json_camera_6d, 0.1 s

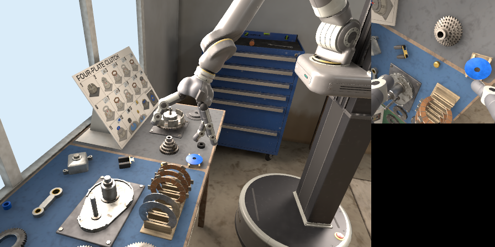R -26 14 834, -44 85 30, 89 36 29, 125, tips 0 -75 176, 30 123 158, 0 73 178, -30 124 158. Camera 570, 4 -86 -51
{"arm": {"position": [-0.026, 0.014, 0.834], "rotation": [-0.138, -0.389, 0.911, 0.889, 0.357, 0.287], "gripper": 0.125, "thumb": [0.000, -0.075, 0.176], "index": [0.030, 0.123, 0.158], "middle": [0.000, 0.073, 0.178], "ring": [-0.030, 0.124, 0.158]}}

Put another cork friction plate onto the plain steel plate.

{"arm": {"position": [-0.026, 0.026, 0.812], "rotation": [-0.095, -0.255, 0.962, 0.919, 0.350, 0.183], "gripper": 0.126, "thumb": [0.000, -0.075, 0.176], "index": [0.030, 0.125, 0.157], "middle": [0.000, 0.073, 0.178], "ring": [-0.030, 0.125, 0.157]}}
